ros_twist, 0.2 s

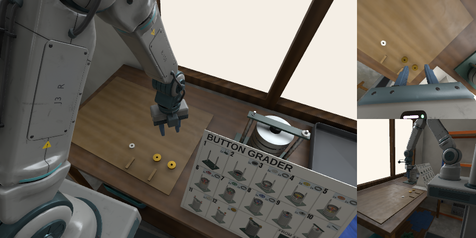R 452 -96 157, 0 0 -100, 61 -79 0, 42. Base. Camera 59 -264 753, 59 21 -78, 35 -94 2

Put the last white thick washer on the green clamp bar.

twist: {linear: {x: -0.048, y: 0.215, z: -0.084}, angular: {x: 0.00, y: 0.00, z: 0.00}}
gripper: {position: 0.042}
cmd_vel: {linear: {x: 0.000, y: 0.000}, angular: {z: 0.00}}
